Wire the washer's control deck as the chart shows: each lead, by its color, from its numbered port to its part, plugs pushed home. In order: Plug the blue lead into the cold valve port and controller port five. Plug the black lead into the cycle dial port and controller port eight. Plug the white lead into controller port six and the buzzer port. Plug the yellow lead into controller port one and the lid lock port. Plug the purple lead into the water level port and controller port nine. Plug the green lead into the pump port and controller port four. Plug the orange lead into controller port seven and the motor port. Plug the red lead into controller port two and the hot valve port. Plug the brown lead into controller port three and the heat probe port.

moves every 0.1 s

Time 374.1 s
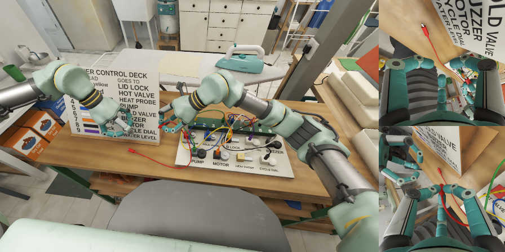C551 R476608336429570502570571491008t500489646i509506646m489507646e580586306 L442615332538592496524495597034t500525633i522487632m479488633e368560286

Ri478487484m521486485 L493505491522560511500e505491509
L493505491519560512500
L493505490517561512500
L493505490515561513500
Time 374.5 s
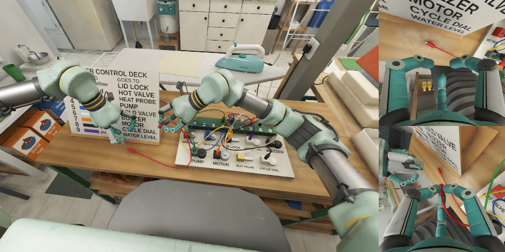C551 R476607336429570502570571491008t500489646i509505646m489506646e580586306 L439617329522597497581483556034t500525633i522487632m479488633e370557289

L492505490512561512500
L493506491509561513500
L494508492506555512500
L495512493504546510500
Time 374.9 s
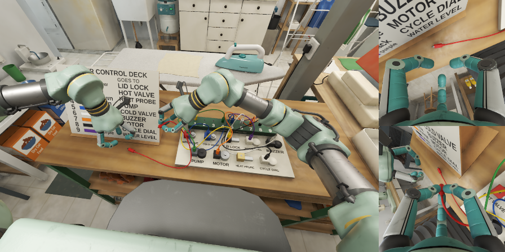C551 R476607336429570502570571491008t500489646i509505646m489506646e580586306 L436619327506600499599493488034t500525633i522487632m479488633e372554292

L497514495502532507500
L498514496501518504500
L500510497501508502500
L500505498
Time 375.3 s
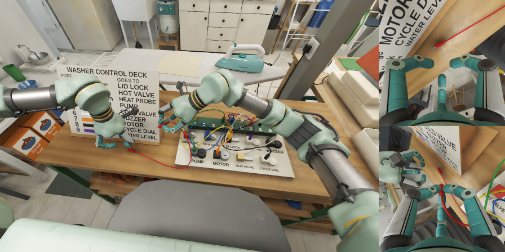C551 R476607336429570502570571491008t500489646i509505646m489506646e580586306 L434624326500600500592500460034t500525633i522487632m479488633e373555293

hold
hold
hold
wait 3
L501498500500493500500
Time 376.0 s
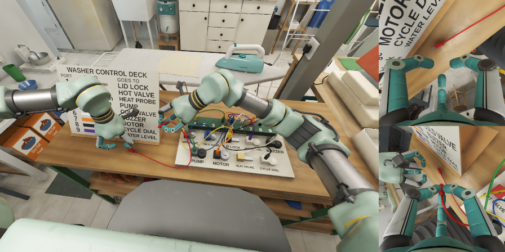C551 R476607336429570502570571491008t500489646i509505646m489506646e580586306 L434625326500600500592500460034t500525633i522487632m479488633e373555293

L502498500500484500500
L503497502500469500500
L503496503500457500500
L503496504500447500500
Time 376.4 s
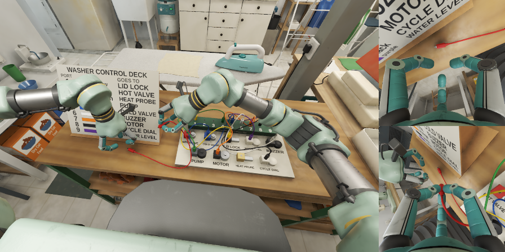C551 R476607336429570502570571491008t500489646i509505646m489506646e580586306 L435624327500600500600500495034t500525633i522487632m479488633e373556294

L503495504500442500500
L504495505500439500500
L504495505500438500500
L504495505500438500500e506506506
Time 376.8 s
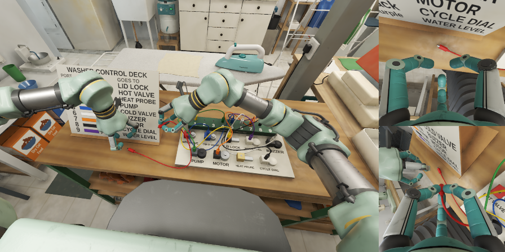C551 R476607336429570502570571491008t500489646i509505646m489506646e580586306 L436623329500600500579500561034t500525633i522487632m479488633e374559295

L504495504500438500500
L504495504500438500500
L504496504501438500500
L504496505500438501500
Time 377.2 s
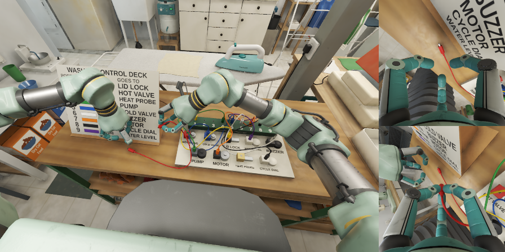C551 R476608336429570502570571491008t500489646i509505646m489506646e580586306 L437622330500600500519500598034t500525633i522487632m479488633e375561296

L504495505500438501500
L504495505500438500500
L504495505500438500500
L503496504500439500500
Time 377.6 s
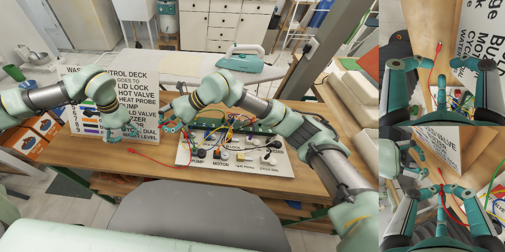C551 R476608336429570502570571491008t500489646i509505646m489506646e580586306 L438621333500600500450500586034t500525633i522487632m479488633e377565297

L503497504500442500500
L503502503500451500500
L503507502500462500500
L502511501500477501500
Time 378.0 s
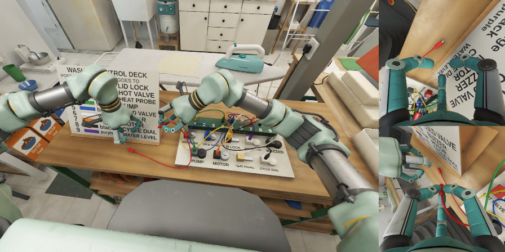C551 R476608336429570502570571491008t500489646i509505646m489506646e580586306 L438622334500600500412500547034t500525633i522487632m479488633e378569298

L501510500500488501500
L501507499
hold
hold
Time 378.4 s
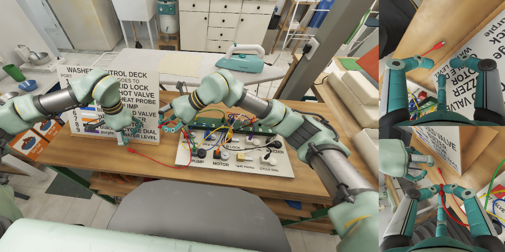C551 R476607336429570502570571491008t500489646i509505646m489506646e580586306 L438625334500600500409500541034t500525633i522487632m479488633e379571298

hold
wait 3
L499505497
L496512496
L491525493
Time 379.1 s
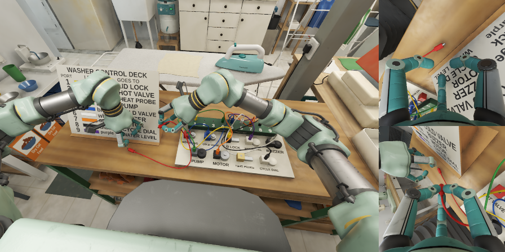C551 R476608336429570502570571491008t500489646i509505646m489506646e579586306 L438628334500600499409500541034t500525633i522487632m479488633e378572297

L488533491
L488538490501500500500t500497499i497502499m503502499
L491536492t500498500i499501500m501500500
L496532495t500498499i498501499m503501499
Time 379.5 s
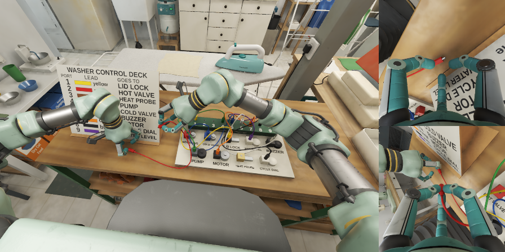C551 R476607336429570502570571491008t500489646i509505646m489506646e580586306 L434640331500600500409500542030t500523632i520488632m480488632e376577292

L499526497t500498501i498501501m502501501
L500520498t500496501i497502501m504502501
L501514499i497502501m504502501
Lt500496500i496502500m505503500
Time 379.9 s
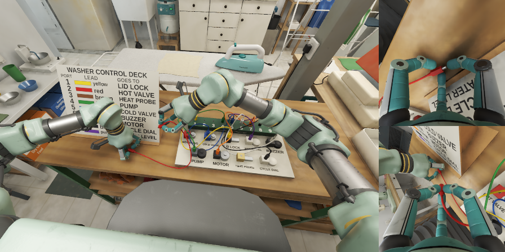C551 R476608336429570502570571491008t500489646i509505646m489506646e580586306 L434647331500600500409500541022t500519633i517490633m484490633e376581290

L501503499t500496500i496502500m505503500
Lt500496500i496503500m505503500
Lt500496500i496503500m505503500
Lt500500499i498501499m502501499
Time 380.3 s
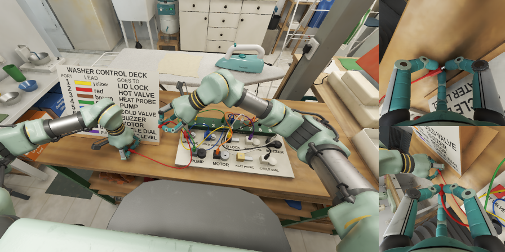C551 R476607336429570502570571491008t500489646i509505646m489506646e579586307 L434648331500600501409500542014t500515633i514492633m488493633e376581291

R500499499 Lt500499498i496502497m504502497
L500499499t500496497i493503495m507503495
R501498499 L500496499t500496497m507503495
R504495501499501498500 L500487499
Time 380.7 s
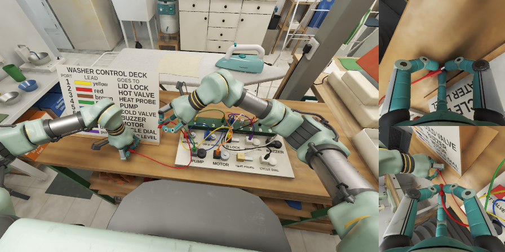C551 R476608336429570502570571491008t500489646i509505646m489506646e579586306 L434647331500600500409500541013t500515632i514493632m489494632e376581290

R509489505497503496500 L501475499500500499500
R519479513493507490500 L504459500500500497500
R530470521490512483500 L509446500499498494500
R542466531487518476500 L515436502498496490500i493503496
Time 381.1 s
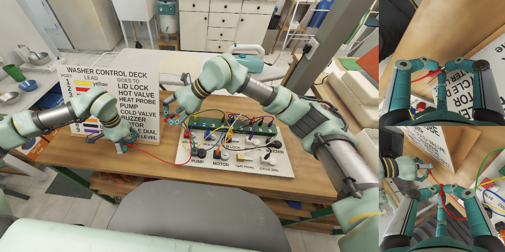C551 R483601341438579502577561479008t500489646i509505646m489506646e580577309 L435634331504600500409504540013t500515631i514493632m489494632e375577291

R550469537485522471500t500519489i477487483m522486484 L521430503497494485500
R555483541485526468500t500522487i474485480m525485481 L526428504497493481500
R556497541487528467500t500524485i472483477m528483479 L530430504496492479500
R554516540491528468500t500525484i471483475m529482477 L534443505494490475500
